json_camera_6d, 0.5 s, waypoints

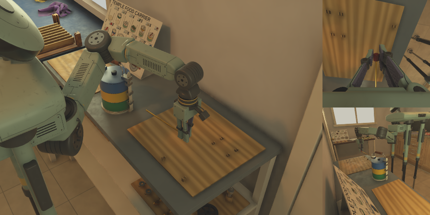R 87 94 1183, 1 78 62, -71 45 -55, 14. Base. Camera 1742, 0 -78 -63
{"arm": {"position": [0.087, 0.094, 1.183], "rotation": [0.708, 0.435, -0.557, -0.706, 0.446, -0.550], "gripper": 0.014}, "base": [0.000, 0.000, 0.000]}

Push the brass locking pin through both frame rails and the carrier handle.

{"arm": {"position": [0.056, -0.057, 1.285], "rotation": [0.827, 0.349, -0.440, -0.562, 0.522, -0.641], "gripper": 0.000}, "base": [0.000, 0.000, 0.000]}
